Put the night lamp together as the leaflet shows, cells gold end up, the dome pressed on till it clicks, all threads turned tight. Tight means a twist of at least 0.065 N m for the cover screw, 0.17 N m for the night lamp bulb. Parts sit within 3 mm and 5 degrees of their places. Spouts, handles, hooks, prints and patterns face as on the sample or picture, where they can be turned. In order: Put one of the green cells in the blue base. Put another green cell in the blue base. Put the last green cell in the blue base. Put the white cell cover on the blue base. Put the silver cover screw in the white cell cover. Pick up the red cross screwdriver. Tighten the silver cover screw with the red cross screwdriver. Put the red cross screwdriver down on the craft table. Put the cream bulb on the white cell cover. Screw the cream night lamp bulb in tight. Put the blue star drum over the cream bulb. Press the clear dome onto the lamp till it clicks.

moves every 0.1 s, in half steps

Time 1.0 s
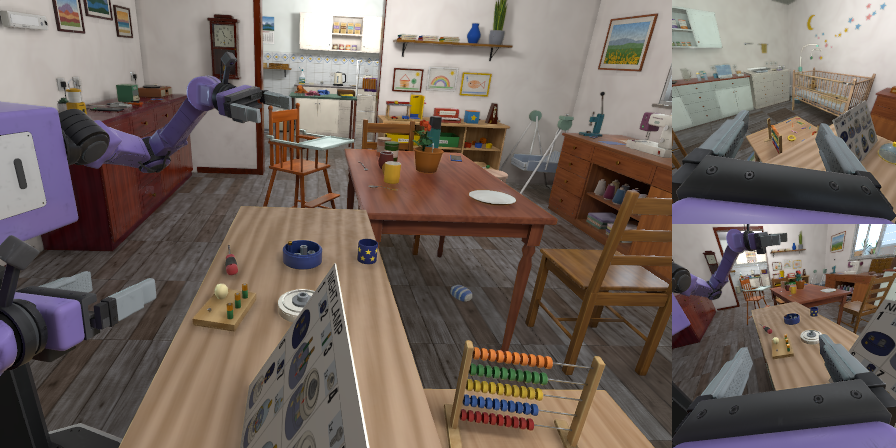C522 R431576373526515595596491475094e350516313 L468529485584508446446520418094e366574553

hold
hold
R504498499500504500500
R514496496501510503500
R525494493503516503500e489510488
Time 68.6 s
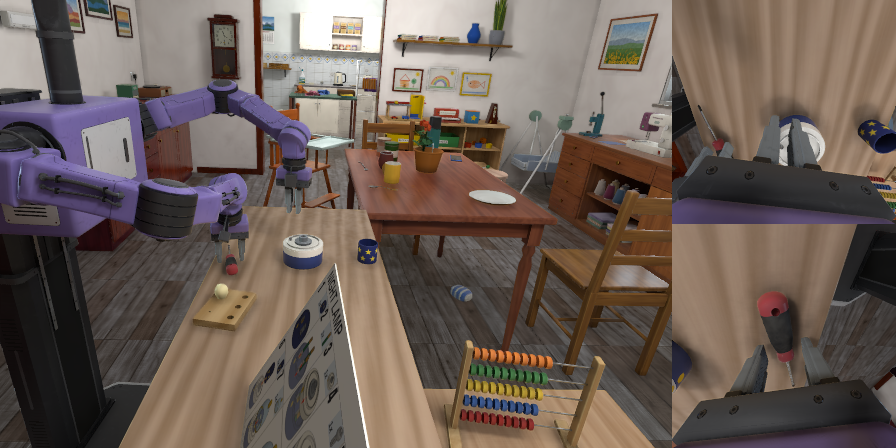C522 R433634508493597523404500471048e432563414 L473609540500600500599500487016e411534594

R499510502
hold
hold
R500500500500500500460
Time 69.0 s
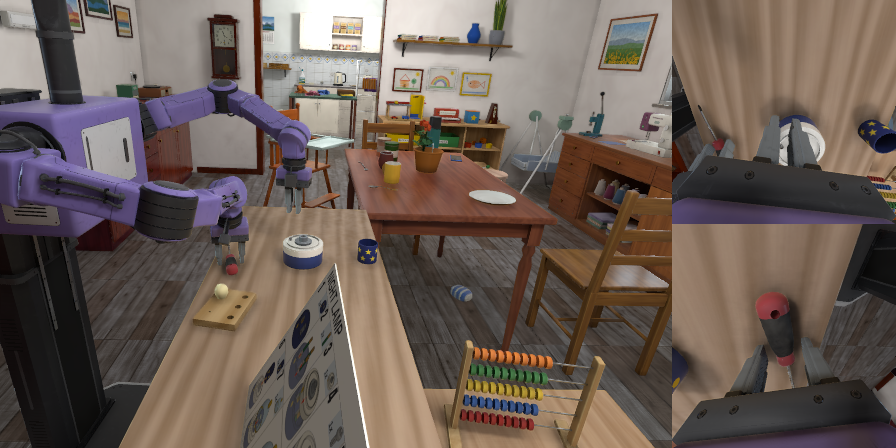C522 R433635509493597523404500471048e432564414 L473609540500600500599500487016e411534594

R500500500500500500460
R500500500499500502460
R498500499500500500490
R498500499500500500490
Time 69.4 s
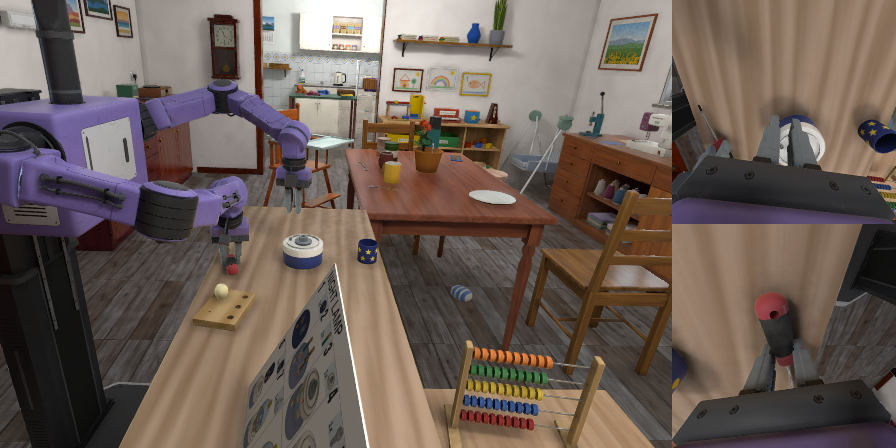C522 R433636509493597523404500471027e432564414 L473609540500600500599500487016e411534594

R500500500500500500490
hold
hold
hold
hold
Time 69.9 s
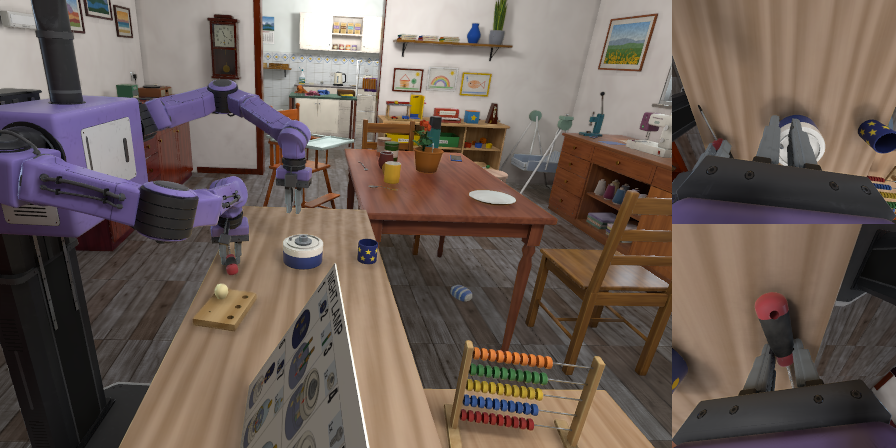C522 R433636509493597523404500471027e432564414 L473609540500600500599500487016e411534594

R504478501501494496500 L500474500
R508458502504486495500 L500446500497500501500
R513448506505474491500 L501412498493502502500
R519456508506466487500 L501394496486506506540
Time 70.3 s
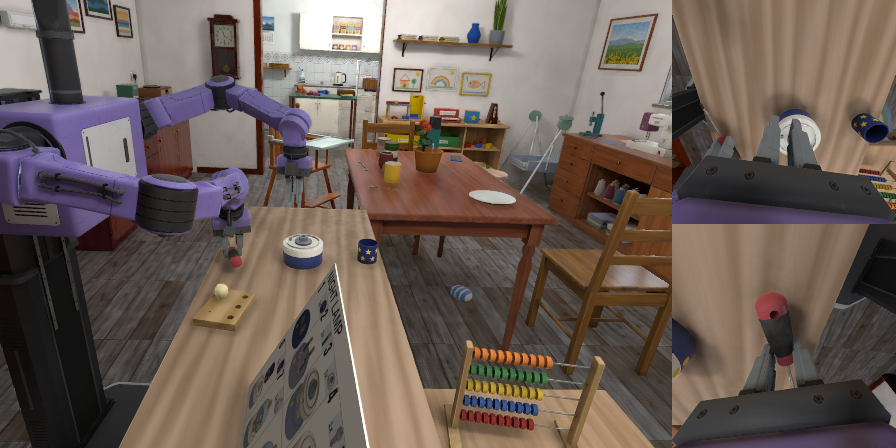C522 R434629509494597524408504461027e432561414 L473598540500600498599500486019e410531594

R522462509507462485500 L506390494477508507500
R525468508509462484500 L507398492469510511500
R525472508509460484500 L509418492465512512500
R523476507507460483500 L507436492463514512500
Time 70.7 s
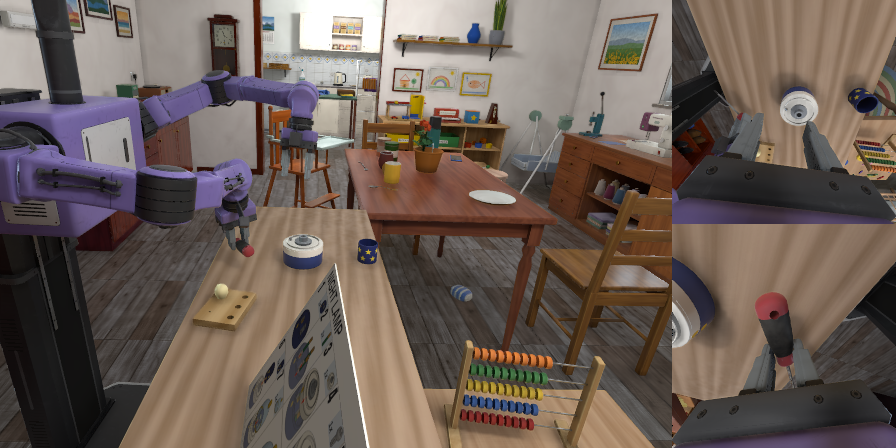C522 R439623511497596528422515439027e433557413 L474580539492597479598503479056e407527595

R524476510505460483500 L507452490462514509500
R522476509505462483500 L509460490462512509500
R522476509505462483500 L509470492462512509500
R523476507506462481500 L509474492462512509500
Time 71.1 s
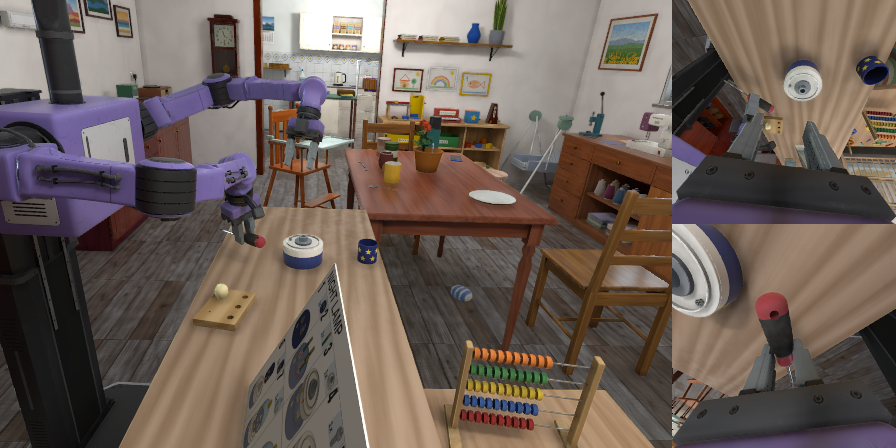C522 R442620512500595531439524425027e433553413 L476574538485590459596503471056e408529595

R525476508506460481500 L507482492464510508500
R523478507506460481500 L506484494469508507500
R523478507506462481500 L504492495480506504500
R522476509504462480500
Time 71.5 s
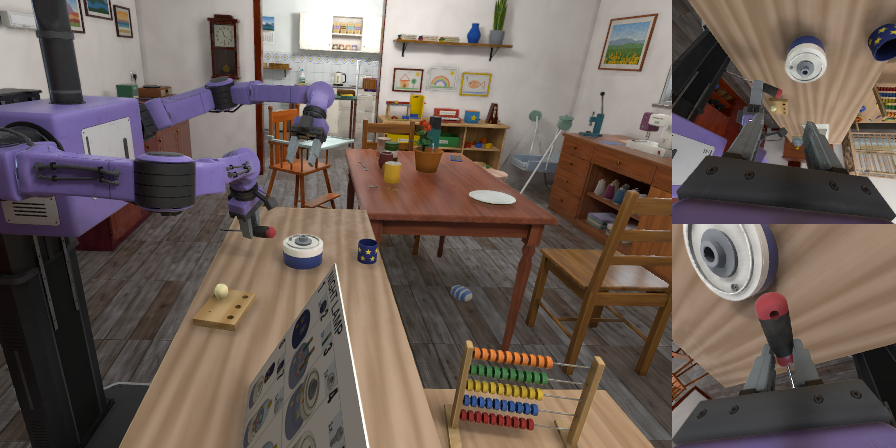C522 R447615514504594535466534412027e433551413 L477571536478579443594500465056e409532595

R522476509504462480500
R522476509504462480500
R523476507504462480500
R525476508503462478500
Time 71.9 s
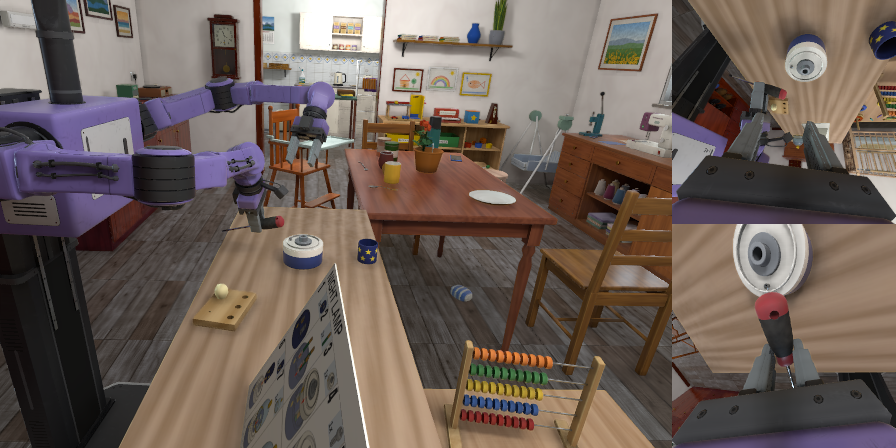C522 R452611516506592538493538408027e433548413 L477571536478579443594500465056e410532594

R523476507503462478500
R522476509503462478500
R522476509502462480500
R522476509503464478500
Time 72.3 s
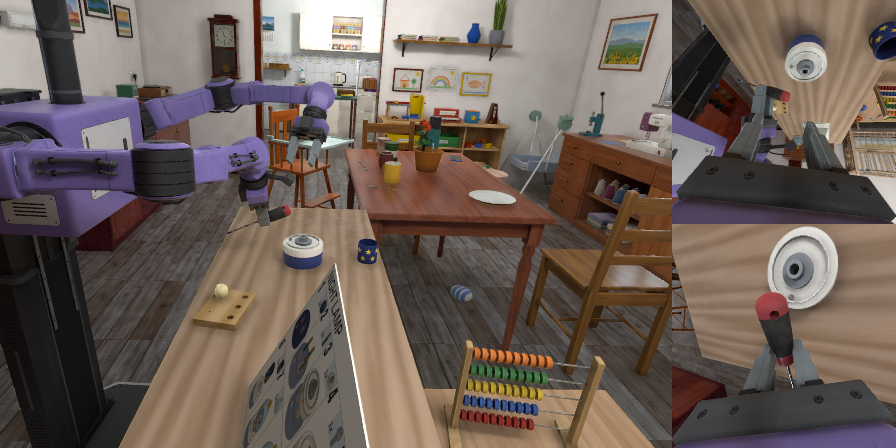C522 R456606517509591541521539410027e433546413 L477571536478579443594500465056e410532595

R523476507503464478500
R523476507501464477500
R523476507501462477500
R522476509501464475500
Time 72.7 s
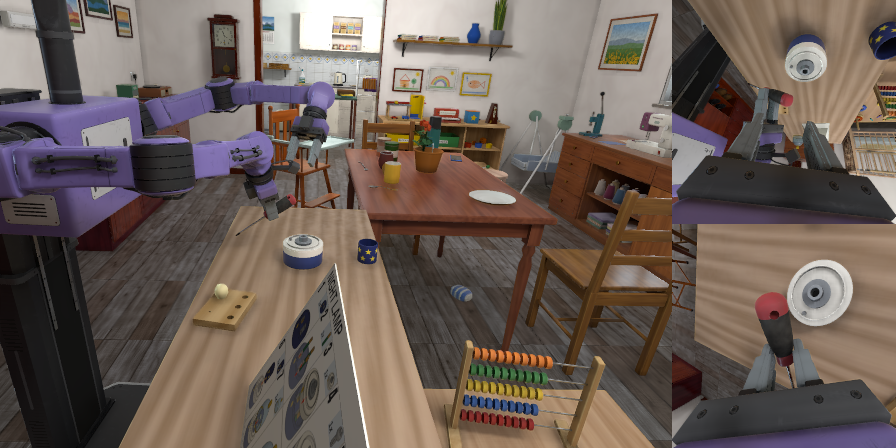C522 R460603519512589544544535417027e433544413 L477571536478579443594500465056e410532595

R522478509501464475500
R523478507499464475500
R523476507499464477500
R523476507499464477500
